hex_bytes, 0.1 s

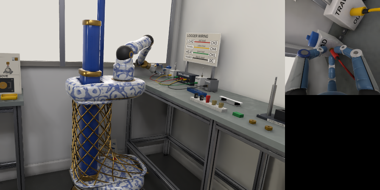R 209 294 2185, 88 35 32, -33 94 -12, 20, tips 0 -25 146, 16 4 144, -12 4 140. Base. Camera 1190, 2 23 97, 100 -7 0

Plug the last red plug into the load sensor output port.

800800800800800800C658007EF80A81D8127F47E780E7ED800800800
